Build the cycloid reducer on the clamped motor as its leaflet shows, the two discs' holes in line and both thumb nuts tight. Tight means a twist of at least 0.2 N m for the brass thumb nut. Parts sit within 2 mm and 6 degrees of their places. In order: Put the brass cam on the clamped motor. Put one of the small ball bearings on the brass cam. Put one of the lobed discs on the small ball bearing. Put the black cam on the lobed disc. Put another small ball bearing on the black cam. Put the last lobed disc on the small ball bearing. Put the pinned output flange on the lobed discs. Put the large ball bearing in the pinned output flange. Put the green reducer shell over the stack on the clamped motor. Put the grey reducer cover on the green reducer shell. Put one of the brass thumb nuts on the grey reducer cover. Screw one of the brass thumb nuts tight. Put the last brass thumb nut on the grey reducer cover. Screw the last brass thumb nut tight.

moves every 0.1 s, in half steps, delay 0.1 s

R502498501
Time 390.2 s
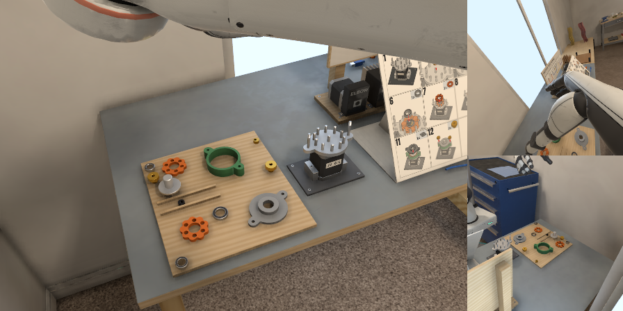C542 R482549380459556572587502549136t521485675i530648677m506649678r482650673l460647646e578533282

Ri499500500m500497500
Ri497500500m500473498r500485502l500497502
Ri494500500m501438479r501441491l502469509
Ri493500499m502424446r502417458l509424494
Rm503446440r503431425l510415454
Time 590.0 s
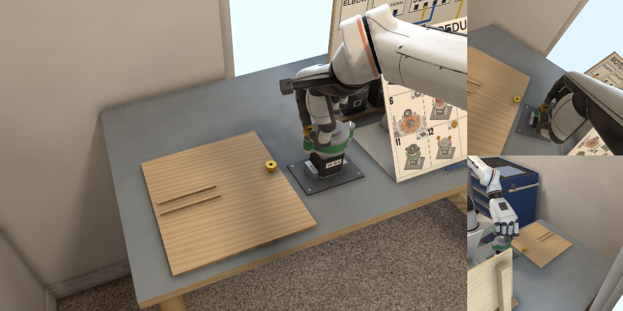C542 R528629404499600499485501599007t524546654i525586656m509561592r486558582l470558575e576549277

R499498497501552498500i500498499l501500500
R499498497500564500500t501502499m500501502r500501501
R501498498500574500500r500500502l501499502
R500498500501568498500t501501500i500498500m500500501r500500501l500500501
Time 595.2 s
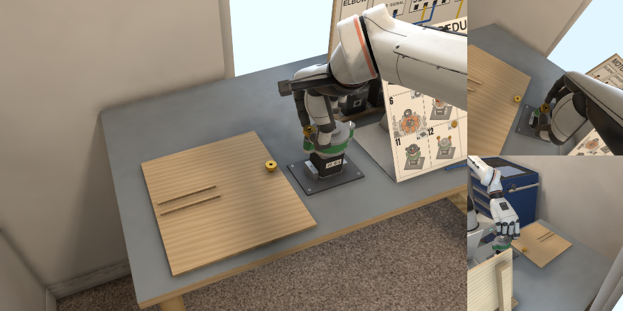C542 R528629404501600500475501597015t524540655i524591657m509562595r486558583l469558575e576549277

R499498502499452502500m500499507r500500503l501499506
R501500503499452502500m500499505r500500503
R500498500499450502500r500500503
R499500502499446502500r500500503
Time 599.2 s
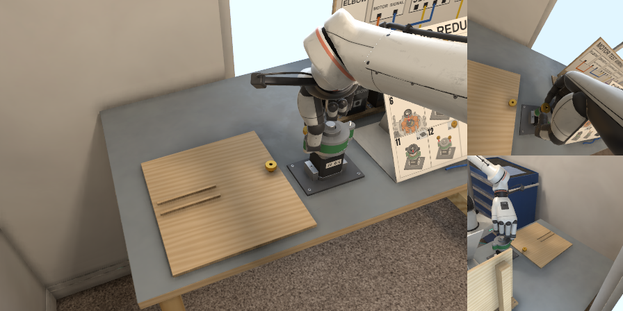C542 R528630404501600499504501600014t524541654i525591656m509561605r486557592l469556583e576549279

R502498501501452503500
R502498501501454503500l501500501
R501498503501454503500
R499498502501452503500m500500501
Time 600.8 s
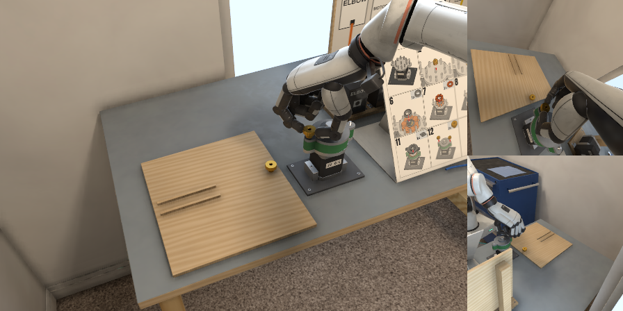C542 R528629405500600500416500554008t524545654i525586655m509562604r486557592l470556583e573549292

R502496496502558501500t503520491i503484492m500500495r500500496l501501496
R500496496503552499500t502519492i502484493m500500495r500500496
R499496497503548499500t503516493i502486494m500500496r500501496l501501497
R501496498503548499500t502514494i502488495m500500496r500501496l500501497
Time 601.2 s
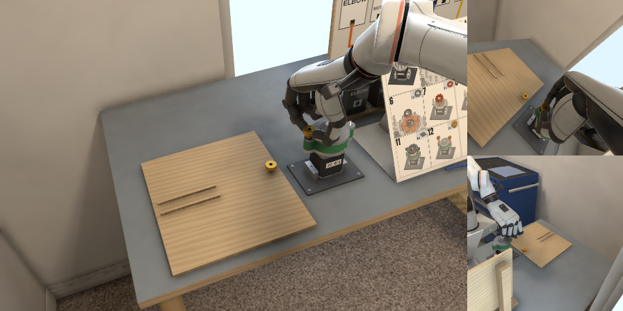C542 R528630404500600499445501583005t524547654i525586655m509561597r486557587l470557578e574548281

R501496498501550498500t502511496i501491496m500500496r500501496l500501497
R499496497501548498500t502508497i501493497m500500496r500501496l500501497
R499498497503546499500t502506498i501495498m500501496l500501497
R499498497503548499500t502505498i501496499r499502498
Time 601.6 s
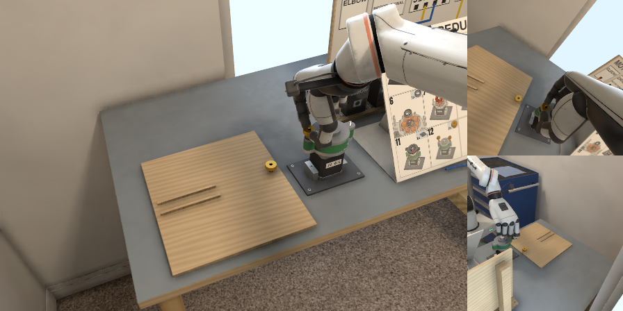C542 R528629404499600499479501598006t524546654i525586655m509562592r486558582l470558574e576549277

R499498497501548498500t501504498m500502498r499502498l500501498
R498498499498550499500i500497499
R498498499500562500500t501503499r500502499
R501498498501572498500
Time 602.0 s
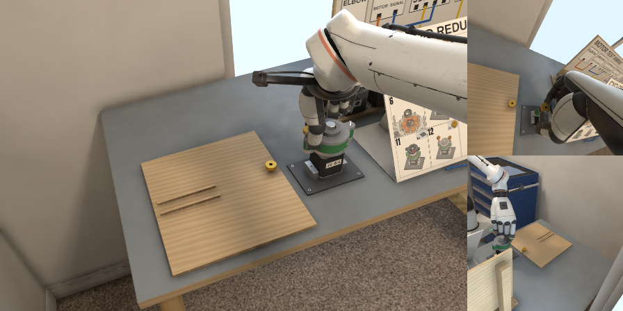C542 R528629404499600499517501599008t524546654i525587656m509564589r486560580l469559572e576549279

R501498498499572497500t501502499i500498499r500501500
R500500500499544497500t500501500i500499500r500499500
R500500500499510497500t500500499i500501500
R499498502499466497500t500499500i500502500
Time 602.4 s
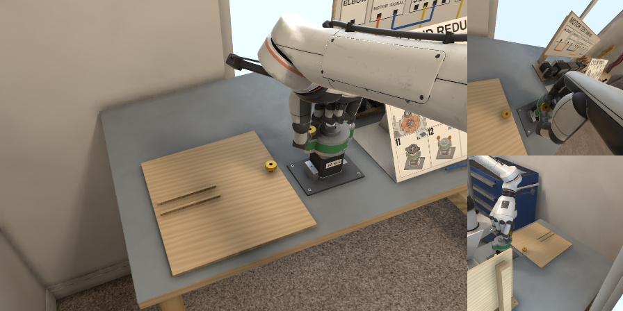C542 R528629403499600501555500584009t524544655i525587656m509564589r486560580l469559572e572549286

R501498503499434497500t501498500i500502500
R502498501498424499500t500498500i499503500
R502498501500434500500t500497500
R502498501502448501500t500498500i500502500
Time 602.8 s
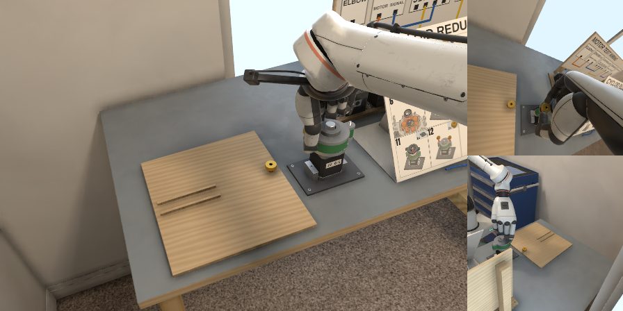C542 R528630404501600499512501599013t524542654i525590656m509564589r486560580l469559572e575548281

R502496501501452503500t500499500m500499503r500499502l500499502
R502498501501452503500m500499508r500499505l501496504
R501498503501452503500m500499508r500499505l501497507
R502498501502452501500m500500509r500498509l501499504
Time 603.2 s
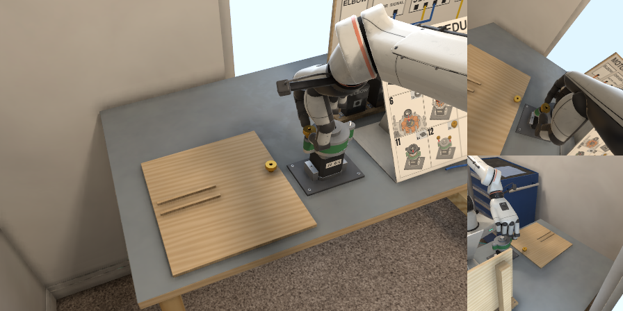C542 R528630404501600499475501597015t524541654i525591656m509562595r486559583l469556575e576549277

R501498503502454501500m499500508l500500503
R500500500499454502500m499500506r499499506l500501505
R499500502499452502500
R499498502499450502500m500500502r500500503l501500502
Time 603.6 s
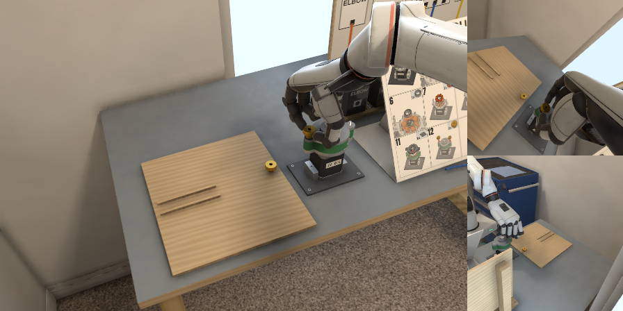C542 R528629404501600500443501582015t524541654i525592656m509562604r486557592l469556581e575549280

R497498501499446502500l501499502
R497500501499444502500
R500500500497442501500
R500500500497454501500t500505500i500496500l500500501
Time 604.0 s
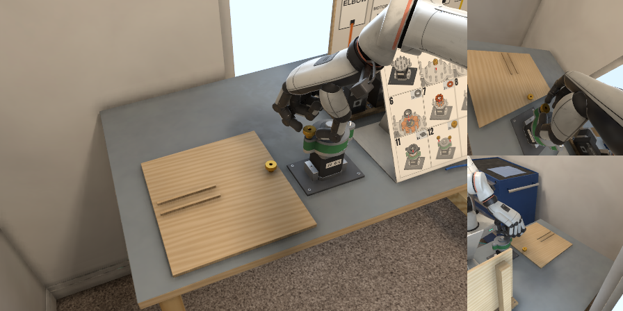C542 R527629405501600501415500553015t524541654i525592656m509562605r486557594l470556584e573549288

R500500500497476501500
R501498498497508501500t500501500i500499500
R501498498499538502500t501504498i501496498m500500499r500500498l500500499
R501498498499556502500t502512495i502489495m500500496r500500496l501500496
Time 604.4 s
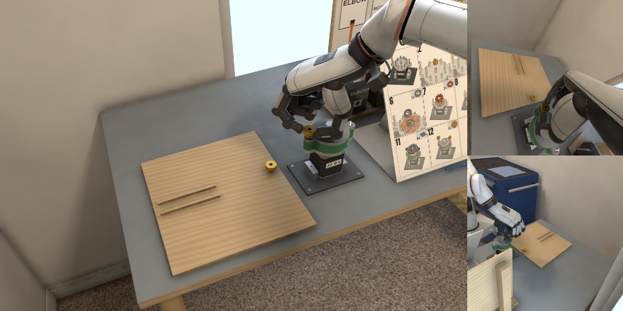C542 R527629405500600500413500550010t524544654i525589656m509562605r486557594l470556584e573549292

R502498496502562501500t502520491i503482490m500500495r500500496
R502498496502558501500t503518492i503485492m500500495r500500496l501501496
R500496496502552501500t502518493i502485494m500500496r500500496l501501496
R499496497503548499500t503516494i502486495m500500496r500500496
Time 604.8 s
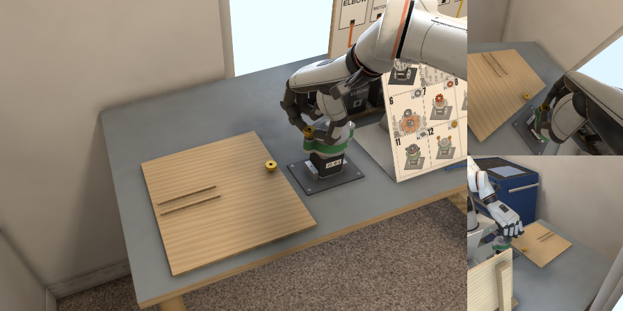C542 R528630405499600499442501582006t524547653i526586654m509562599r486557588l470557579e574548281

R499496497503546499500t503514494i502488495m500500496r500501496l500501497
R499496497503546499500t503512495i502490495m500500496r500501496l500501497
R499498497501548498500t502508497i501493497m500500496r499501496l500501497
R499498497501548498500t501506498i500495498m500500496r499501496l500501497
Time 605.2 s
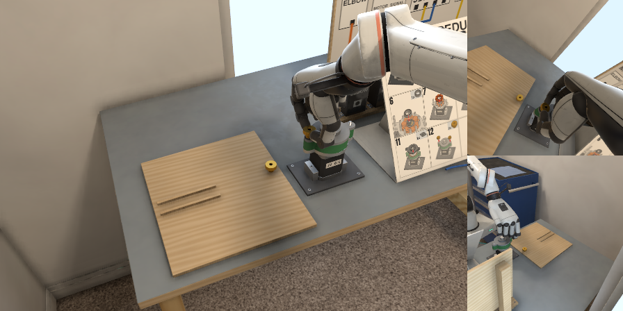C542 R528630404499600499474500597006t524546654i525586655m509562593r486558583l470558575e576549277

R499498497501548498500t501504499i501497499m500501496
R499498497501548498500t501504499r500502498l500501498
R498498499500550500500t501503499i500498499m500502498
R498498499500562500500t501502499m500501500r500502499
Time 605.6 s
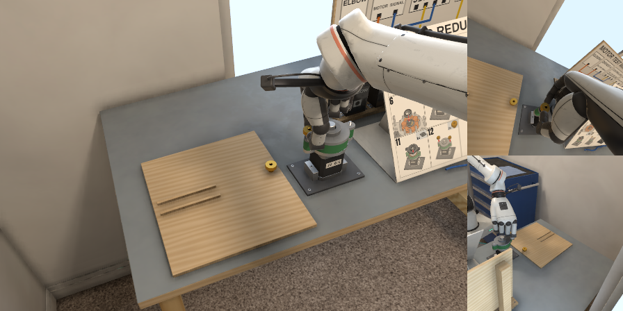C542 R529630404499600500506500600008t524546654i526587656m509563589r486559580l469559573e576549278

R499498497501572498500m500500501r499502500l500500501
R498498499499572497500t501502499i500499499r500501500
R500500500499544497500t500501500i500499500m500500499r500499500l501500500
R499500502499508497500t500499500i500501500l500500499
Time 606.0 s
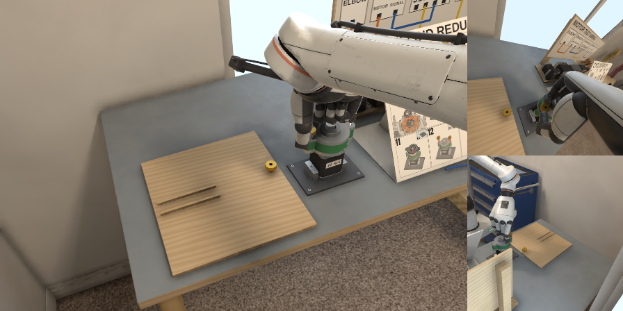C542 R528630403499600500553500585009t523545655i525587656m509563590r486560580l469559573e572548285

R501498503499466497500
R501498503499434497500t501498500i500502500
R502498501500426500500t500498500i499503500
R502498501502436501500t500497500l501500500
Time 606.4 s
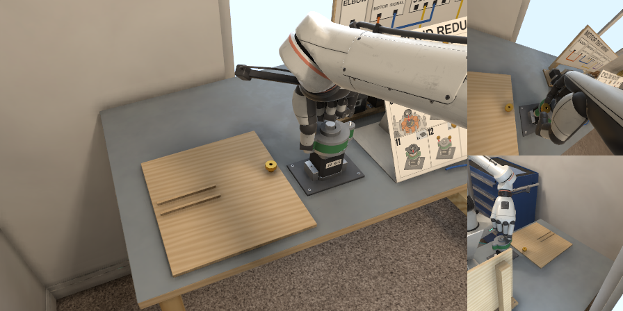C542 R528630404501600499525501597012t524543655i525589656m509564589r486559580l468559572e574548283

R502496501502448501500i500502500
R502496501502452501500t500499500
R502498501501452503500m500499507r500499506l501498505
R502498501501452503500m500499508r500499505l501498504
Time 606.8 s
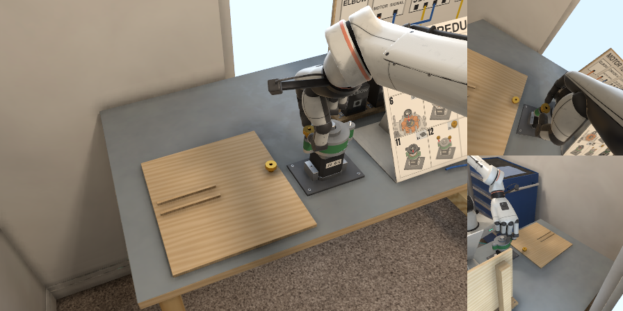C542 R528630404501600499479501598015t524541655i525591656m509563590r486559581l469558573e576549277

R501498503499454502500m500501510r500499510l501498508
R499498502499454502500t501501500m500500508l500499505
R500500500499452502500m500499507r500499506l500500504
R500500500499454502500m500499505r500500503l500500502
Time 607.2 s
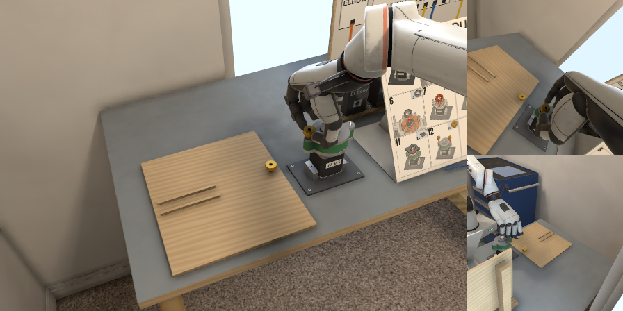C542 R528629404501600500450501587015t524541655i525591656m509563601r486558591l469556581e575549279

R499498502501452503500r500500502l501500502
R497500501499446502500m500500502r500500502l501500502
R499498502499442502500l501499502
R499500502497442501500
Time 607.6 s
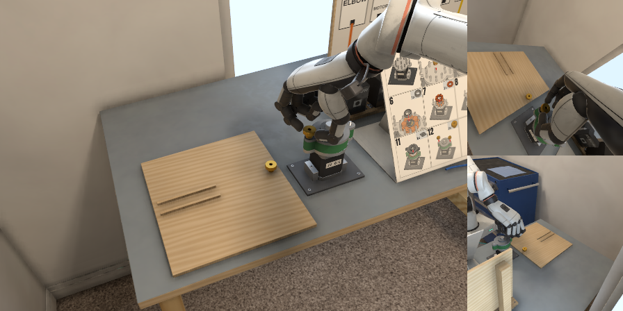C542 R527629405501600501421500561014t525541655i525592656m509562605r486557594l470556583e573548286

R498500499497456501500t500505500i500496500
R500500500497478501500t500505498i500495498m500500498r500500498l500500499
R501498498499506502500t500501500i500499500m499500500r499500500l500500501
R501498498499536502500t500502499i500498500m499500500l500500501
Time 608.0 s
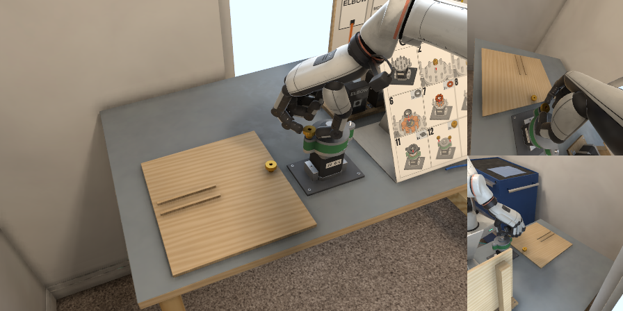C542 R527629405500600500409500542010t525544654i525588655m509562604r486557593l470556584e572549294

R502498496500556500500t501511496i502490497m500500498r500501497l500500498
R502498496500562500500t502520491i503482491m501500495r500500496l501501496
R502496496502558501500i503483491r500500496
R501496498502550501500t502516494i502486494m500500495r500500496l501501496
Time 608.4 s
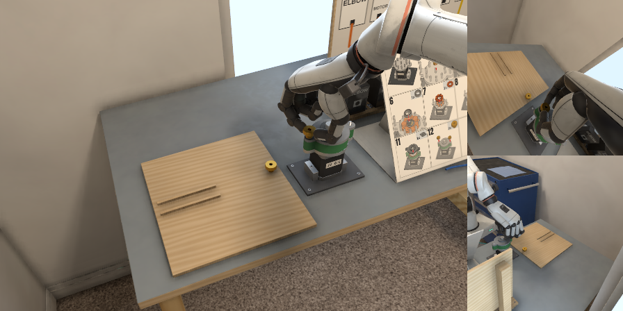C542 R528630405500600499435501576006t524546653i525585655m509562600r486557590l470556581e574548283

R499496497503548499500t502513495i502488495m500500496r500500496
R499496497503546499500t502512496i502490496m500500496r500501496l501501497
R499496497503548499500t502509497i501492497m500500496r500501496l500501497
R499496497501546498500t502507497i501494498m500500496r500501496l500501497
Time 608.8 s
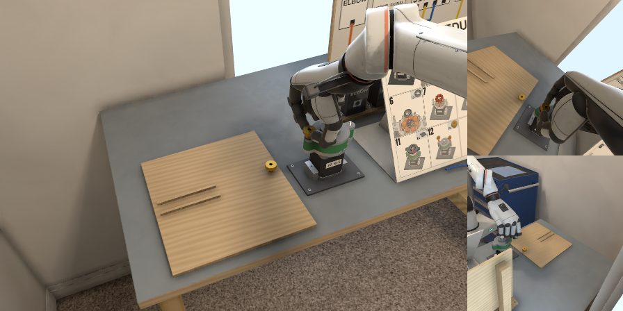C542 R528630404499600499466500594006t524546654i525586656m509562595r486558585l470558577e575549278

R499498497501546498500t502505498i501496498m500500496r500501496l500501497
R499498497501548498500t501503499i500497499m500501496r500501496l500501497
R499498497501548498500t501502499i500498499r499502498
R498498499501552498500i500498499m500501501r499502500l501500500
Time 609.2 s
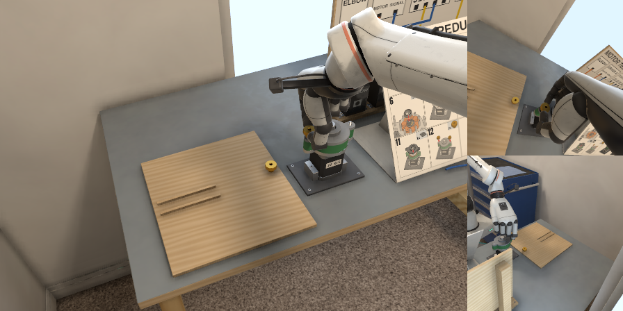C542 R528630404499600499497501600008t524546655i525587656m509562590r486559581l469559573e576549277

R498498499501562498500t501501499i500499499m500500504r500500503l501499503
R501498498501572498500m500500505r500499504l501498504
R501498498501570498500m500500502r500499502l500499502
R500498500499546497500t500501500i500499500m500500498r500501498l500501499
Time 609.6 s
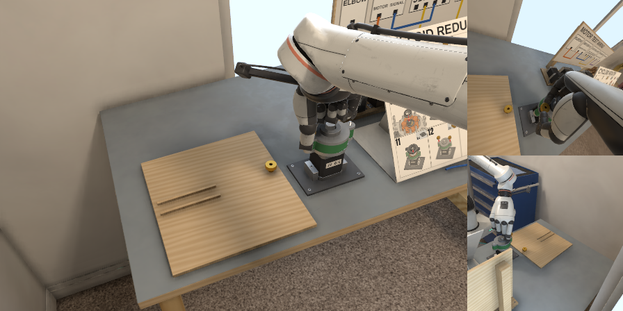C542 R529630403499600501543500590009t524544655i525587656m509563594r486559584l470557576e574548282

Rt499500500i500501500m500500497r500501497l500501498
R500498500498502499500t500499500l500501498
Rt501498500i500502500m500500499
Rt501497500i500503500
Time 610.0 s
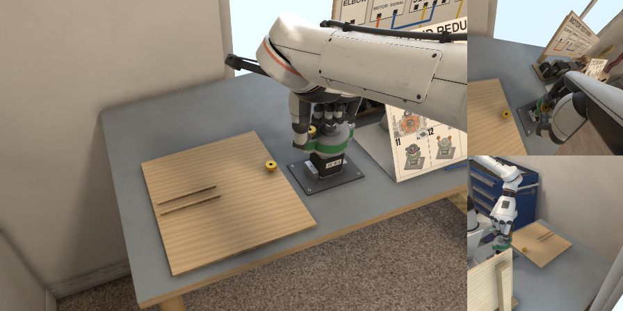C542 R528630403499600500555500583011t523543655i525588656m509563592r486560582l469559574e571549287

hold
Ri499502500m500499504r500499503l501500502
Rm500499508r500497505l500500504
R502500501500492500500t501500500m500500509r500498509l501498506
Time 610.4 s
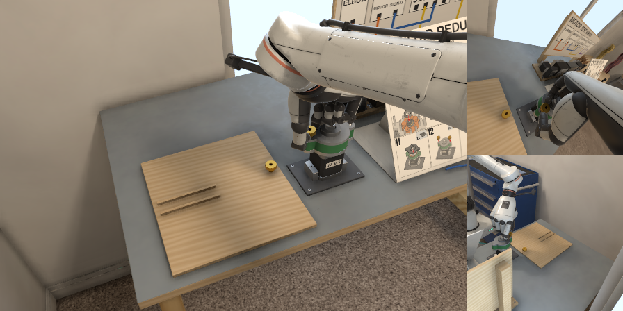C542 R528630403500600500555500583014t524540655i524591656m509562596r486558585l469559576e571549287

R502500501500460500500i500501500m500500507l501498505
R502498501501428498500m500500505l500499502
R500496500503426499500r500500503l500500502
R500496500502438501500m499500503l500500502
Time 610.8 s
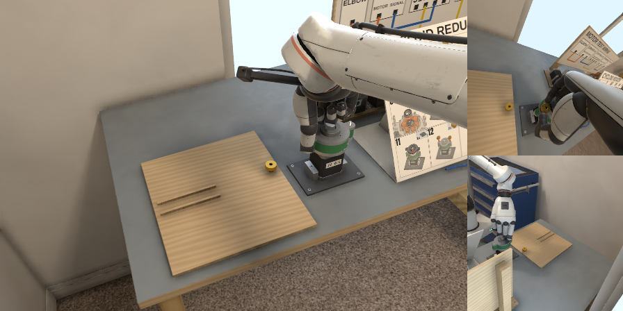C542 R528630404501600499522501598015t524541655i524592656m509562603r486557591l469557581e574548282

R502498501501446503500r500500502
R502498501501448503500l501499502
R502498501501450503500
R501496503501454503500
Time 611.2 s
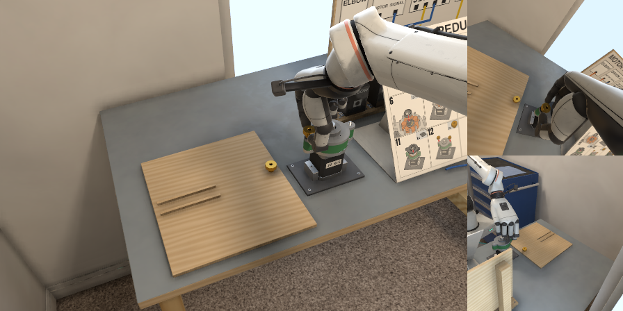C542 R528630404501600499481501598015t525541655i525592656m508561605r486557593l469556583e576549277

R501498503501454503500l500500501
R501500503500452500500
R500500500500452500500
R499498502499452502500
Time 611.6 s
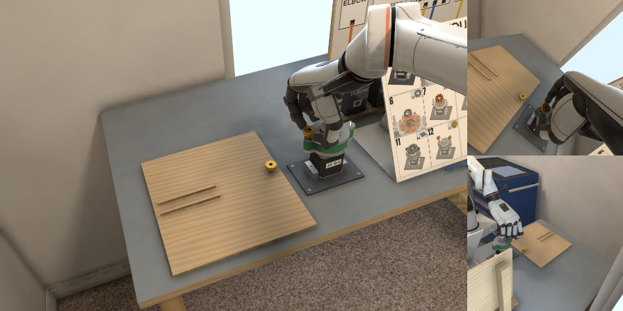C542 R528630405502600500448501585015t525541655i525592656m508561605r486557594l469556584e575549279

R499498502499450502500
R497500501499444502500
R498500499497438501500
R500500500497438501500t500502500i500498500
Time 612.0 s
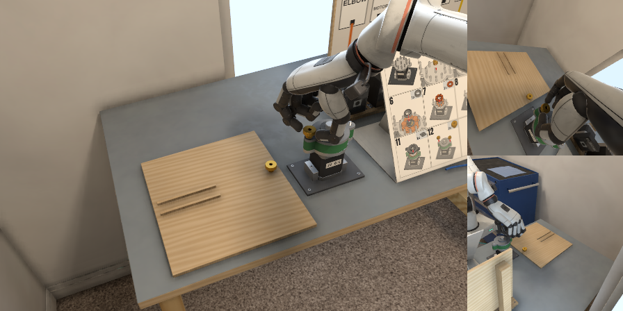C542 R527629405501600501418500557015t525541655i525592656m508561605r486557594l469556584e573549287

R499500502497458503500t500505500i500495500
hold
R501500498497520501500t500499500i500499500
R502498496500548500500t500503498i501496498m500500499r500500499l501500499
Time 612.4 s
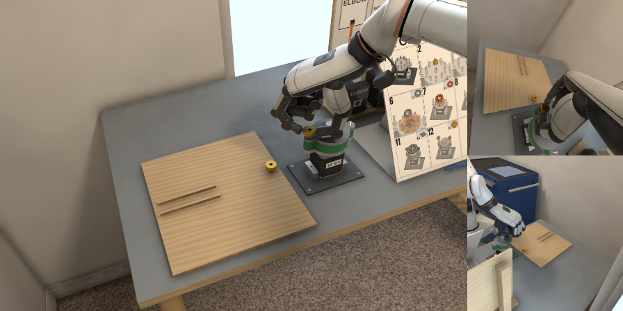C542 R527629405500600500407500537010t525544655i525589657m508561605r486557594l469556584e572549296

R502498496500562500500t501511495i502489494m500500496r500500496l501500496
R502498496502562501500t502520491i503482490m501500495
R502496496502556501500i503485492m501500495r500500496l501501496
R502496496503548499500t502516493i502486494m500500495r500500496l501501496
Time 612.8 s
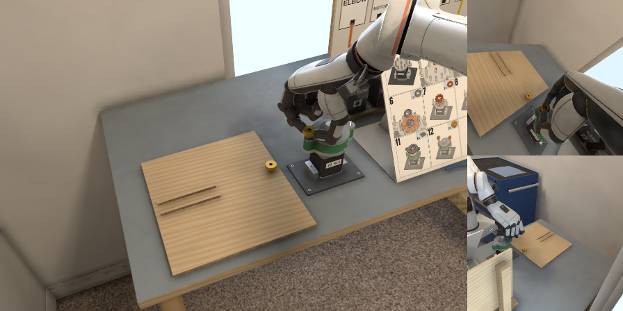C542 R528630405500600499431501573006t524546653i525586654m509561600r486557590l470556581e573548286

R499496497503548499500t502515495i502487495m500500496r500500496
R499496497503548499500t502514495i502488495m500500496r500501496l500501497
R499496497502548501500t502511496i502489496m500500496r500501496l500501497
R499496497502546501500t502509496i502492497m500500496r500501496l500501497
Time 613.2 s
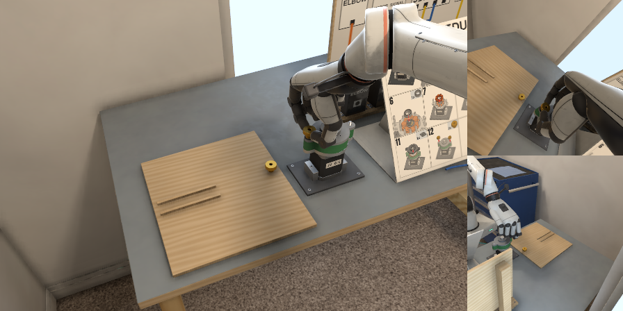C542 R528630404499600499466501594006t524547654i525586655m509561594r486557584l470558576e575549278

R499498497501548498500t501507497i501494498m500501496r499501496l500501497
R499498497501548498500t501504498i501496498
R498498499501546498500t501503499i500497499m500502498r499502498l500501498
R499498497501552498500t501503499
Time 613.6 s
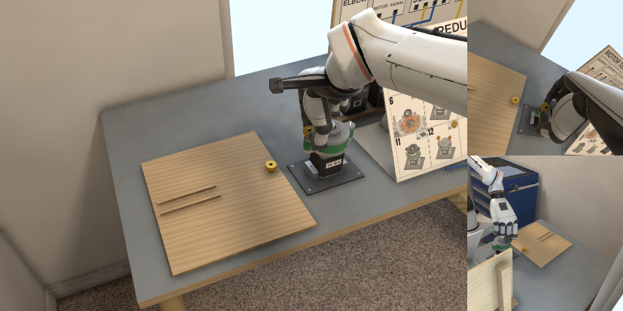C542 R528630404499600499497501600007t524546654i526587656m509562590r486558581l469559573e576549277

R499498497501562498500t501503499i500498499r500502499
R498498499501572498500r500502500
R500498500501562498500t500502499i500498499r500501500
R500498500499536497500t500501500i500499500r500499500
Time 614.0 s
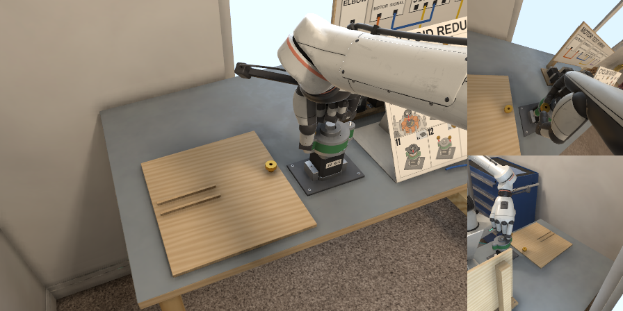C542 R528630403499600500543500590009t524545655i525587656m509564589r486561580l469559572e574548283

R500498500499502497500t500499500i500501500
R499498502499464497500i500502500
R501498503498436499500t501498500i500503500
R502498501500430500500t501497500i500503500
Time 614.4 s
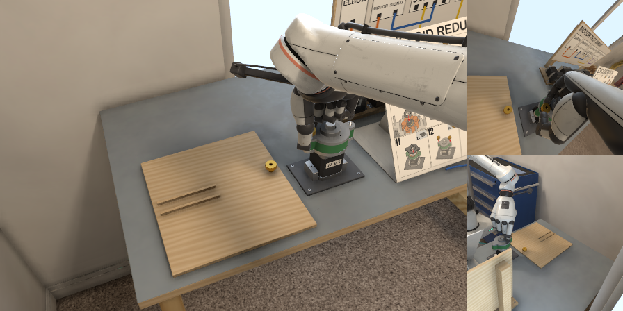C542 R528630404501600500534500594011t524544655i525589656m509564589r486559580l469559572e573548284

R502498501502440501500
R502498501502448501500m500499503r500499502l500499502
R502498501501452503500m500499508l500499504
R502498501501454503500m500499508r500498508l501496506
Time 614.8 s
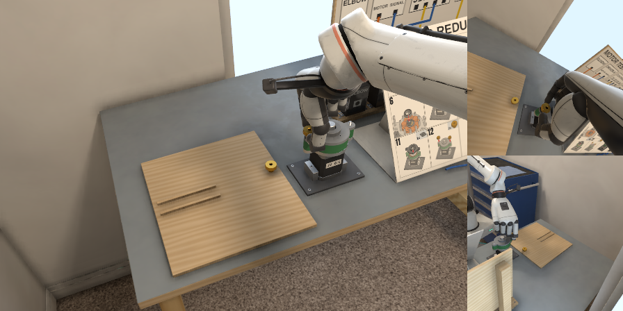C542 R528630404501600499490501599015t524541655i525591656m509563591r486559581l469559573e576549278

R502498501501456503500i499501500m500500509l501498507
R501498503499454502500t500501500m500500508l500500505
R501498503500452500500r500500503l500500504
R500500500499454502500r500500503
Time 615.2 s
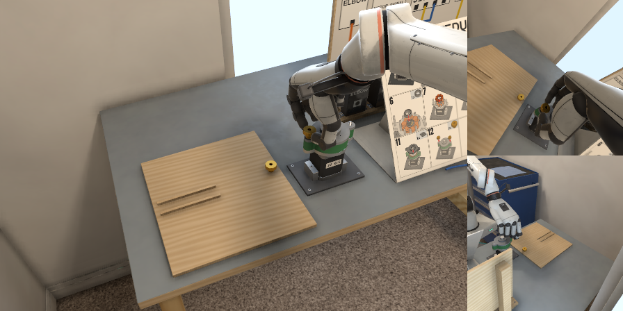C542 R528630405501600500456501590015t524541655i524592656m509562603r486557588l469557581e575549278

R500500500499454502500m500500502r500500503l501500502
R499498502499450502500r500500503l501500502
R497500501499444502500r500500503
R497500501499440502500
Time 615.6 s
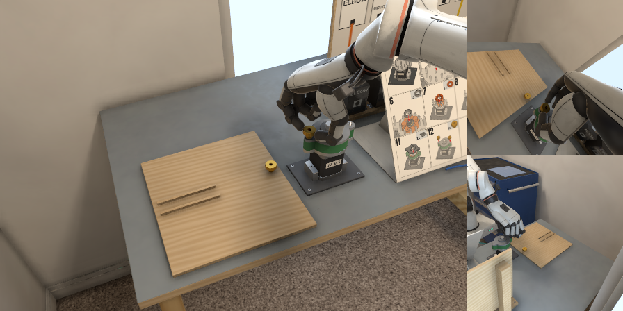C542 R528629405501600501426500568014t524541655i524592656m509562605r486557592l470556584e574548284

R498500499497438501500
R498500499497454501500t500505500i501495500
R500500500497478501500
R501500498497510501500t500499500i500500499
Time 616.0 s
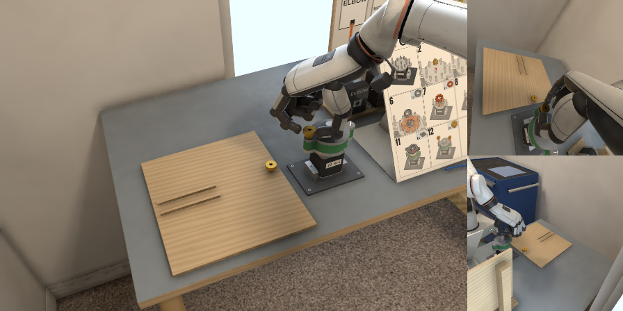C542 R527629405500600501406500535011t524543655i525590657m509562605r486557594l470556584e572549295

R503498499497542501500t500504498i500497498m500500498r500500498l500500499
R502498496499560502500t501512494i502490494m500499495r500500496l500500496
R502498496502562501500t502520490i503482491r500500496l501500496
R500496496502556501500t503520491i503483492m500500495r500500496l501501496
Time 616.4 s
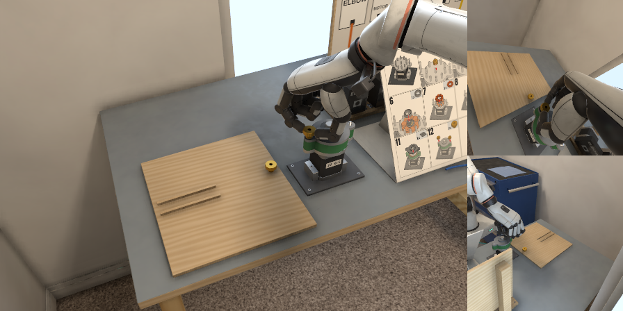C542 R528630405500600499421500562007t523546653i525586654m509561602r486557591l470556582e573549289

R500496496502552501500t503520492i503483493m500500495r500500496l501501497
R500496496503548499500t504519493i503484494r500500496l501501497
R499496497503548499500t504517493i503486494m500500496r500501496l500501497
R497496497503548499500t503513494i502488495m500500496r499501496l500501497
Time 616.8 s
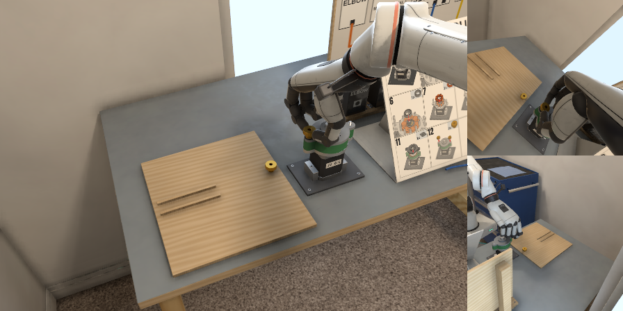C542 R528630405500600499455501589006t523547654i526586655m509561596r487557585l470557577e575549279

R497498497503546499500t503510495i501491496m500500496r499501496l500501497
R497498497500546500500t503508497i501494497m500500496r499501497l500501497
R497498497500548500500t503506498i501495498m500501497r500502497l500501497
R499498497501548498500t502505498i500496498m500502498
